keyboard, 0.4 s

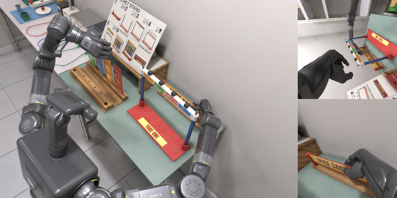R 279 910 757, -46 71 53, 68 -11 73, 0, tips 16 40 124, 22 54 126, 4 53 124, -13 50 122, -28 51 109. L -137 614 786, 65 58 49, -61 1 79, 13, tips 15 -27 125, 15 -66 126, 6 -43 74, -10 -40 66, -21 -39 60. Base. Camera 1003, 4 75 66, 100 -5 0

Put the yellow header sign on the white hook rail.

R> a1 r28 L> x1
